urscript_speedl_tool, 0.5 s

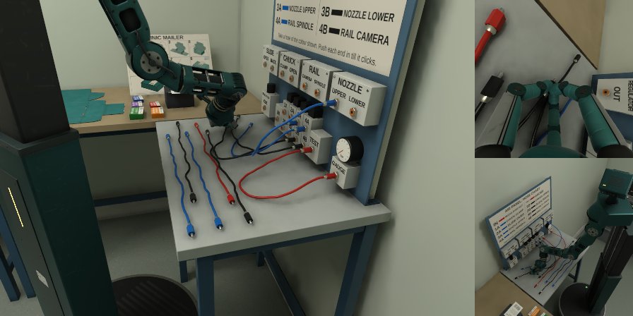R -30 413 1091, 17 64 75, 91 -38 13, 0, tips 0 -11 150, 0 0 146, -10 6 151. Base. Camera 444, 1 46 89, 100 -2 0

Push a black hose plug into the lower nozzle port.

speedl(in_tool([-0.011, -0.018, 0.015, 0.00, 0.00, 0.00]), a=5)
rq_move(197)
set_thumb([0.000, 0.000, 0.000])
set_index([0.000, 0.000, 0.000])
set_middle([0.000, 0.000, 0.000])
set_base([0.000, 0.000, 0.000])
